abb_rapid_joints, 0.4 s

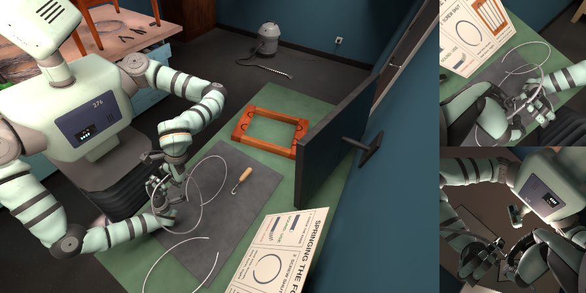R joints 49 18 -78 72 -84 -143 168, 386 -12 284, 49 10 87, -87 -2 49, 0, tips 15 32 90, 16 42 92, 6 38 52. L joints 81 36 -54 103 137 -128 133, 383 16 275, -68 -12 -73, -73 -2 68, 9, tips 15 -24 91, 15 -55 91, 6 -37 62. Torso joints 262. Base. Camera 720 -182 834, -37 54 -76, 82 58 1
T_ROB_R: MoveAbsJ [49.0,18.2,-77.6,72.3,-84.4,-142.9,168.2], vmax, fine, tool0;
T_ROB_R: g_MoveTo 0.0;
T_ROB_R: Set_thumb [15.4,32.3,90.5];
T_ROB_R: Set_index [16.4,42.0,91.9];
T_ROB_R: Set_middle [5.7,37.8,52.0];
T_ROB_L: MoveAbsJ [80.8,35.7,-54.2,102.8,136.8,-127.9,132.7], vmax, fine, tool0;
T_ROB_L: g_MoveTo 8.6;
T_ROB_L: Set_thumb [14.6,-24.4,90.6];
T_ROB_L: Set_index [14.6,-54.6,91.3];
T_ROB_L: Set_middle [5.6,-36.7,62.2];
Set_torso [262.3];
Set_base [0.0,0.0,0.0];

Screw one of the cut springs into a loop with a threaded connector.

T_ROB_R: MoveAbsJ [48.9,18.1,-77.5,72.1,-84.4,-143.0,168.5], vmax, fine, tool0;
T_ROB_R: g_MoveTo 0.2;
T_ROB_R: Set_thumb [15.5,44.5,82.6];
T_ROB_R: Set_index [18.0,32.0,84.9];
T_ROB_R: Set_middle [5.7,37.8,51.9];
T_ROB_L: MoveAbsJ [80.1,36.9,-54.0,115.5,121.9,-128.4,140.0], vmax, fine, tool0;
T_ROB_L: g_MoveTo 9.1;
T_ROB_L: Set_thumb [15.1,-24.1,89.9];
T_ROB_L: Set_index [14.3,-54.9,91.1];
T_ROB_L: Set_middle [5.6,-36.7,62.6];
Set_base [0.1,-0.2,0.0];
